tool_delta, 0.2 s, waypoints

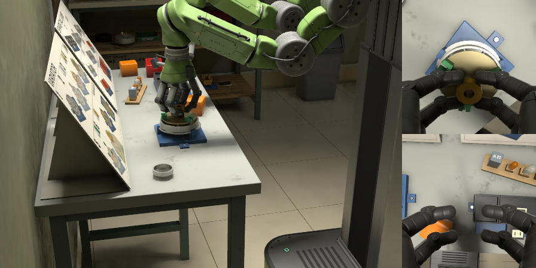R -84 478 1593, -33 94 -9, -26 0 96, 30, tips 18 -23 131, 18 23 131, -18 23 131, -18 -23 131. L -64 538 1361, 0 100 0, 65 0 76, 12, tips 19 14 131, 18 -13 131, -18 -14 131, -18 13 131. Base. Camera 605, 0 40 91, 100 1 0

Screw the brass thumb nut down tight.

R500500499500500500499t500500500i500501500m500500500r500499500 L500500499500500492494t500498500i500501500m500502500r500501500 B500500501
